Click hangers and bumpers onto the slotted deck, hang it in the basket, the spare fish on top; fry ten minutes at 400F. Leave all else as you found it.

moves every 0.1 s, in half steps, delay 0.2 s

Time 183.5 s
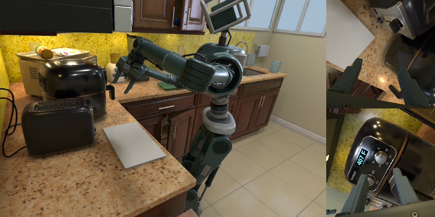C525 R431584552424500435459577548042e542605604 L459574457455587520422451538059e527534385

hold
hold
hold
hold
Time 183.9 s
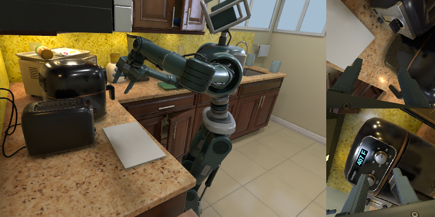C525 R431584552424500435459577548042e542605604 L459574457455587520422451538059e527534385

hold
hold
hold
hold
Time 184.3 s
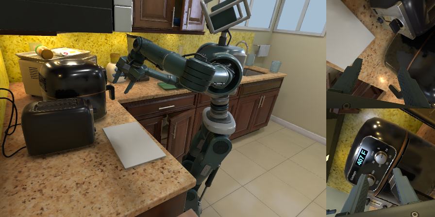C525 R431584552424500435459577548042e542605604 L459574457455587520422451538059e527534385

hold
hold
hold
hold
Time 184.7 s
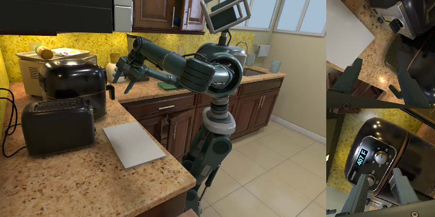C525 R431584552424500435459577548042e542605604 L459574457455587520422451538059e527534385

hold
hold
hold
hold
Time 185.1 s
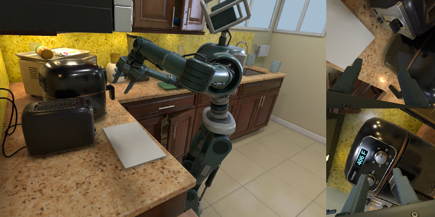C525 R431584552424500435459577548042e542605604 L459574457455587520422451538059e527534385

hold
hold
hold
hold
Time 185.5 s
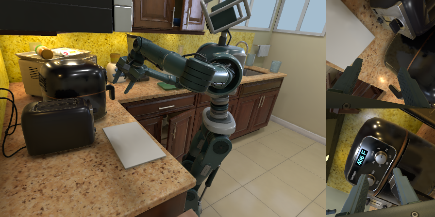C525 R431584552424500435459577548042e542605604 L459574457455587520422451538059e527534385

hold
hold
hold
hold
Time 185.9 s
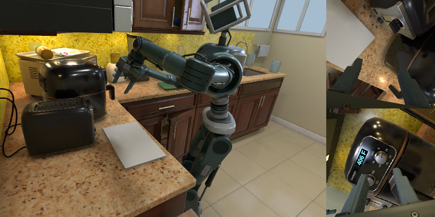C525 R431584552424500435459577548042e542605604 L459574457455587520422451538059e527534385

hold
hold
hold
hold
hold
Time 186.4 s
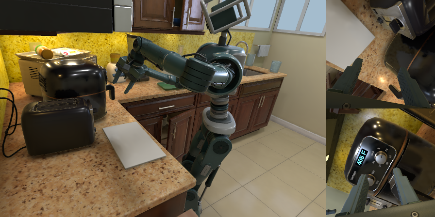C525 R431584552424500435459577548042e542605604 L459574457455587520422451538059e527534385

hold
hold
hold
hold
hold
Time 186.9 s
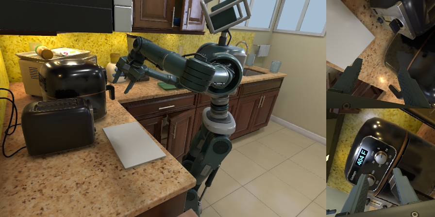C525 R431584552424500435459577548042e542605604 L459574457455587520422451538059e527534385

hold
hold
hold
hold
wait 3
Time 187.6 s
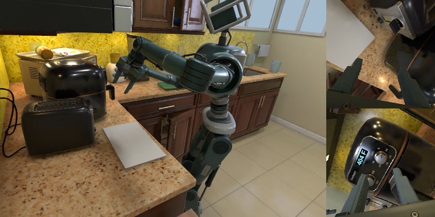C525 R431584552424500435459577548042e542605604 L459574457455587520422451538059e527534385

hold
hold
hold
hold
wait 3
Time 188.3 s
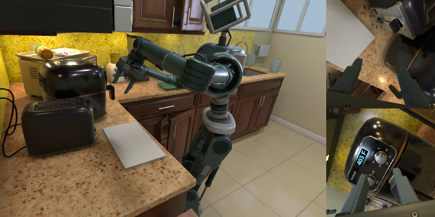C525 R431584552424500435459577548042e542605604 L459574457455587520422451538059e527534385

hold
hold
hold
hold
hold
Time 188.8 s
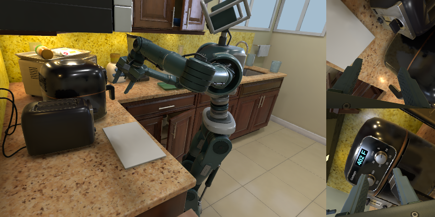C525 R431584552424500435459577548042e542605604 L459574457455587520422451538059e527534385

hold
hold
hold
hold
hold
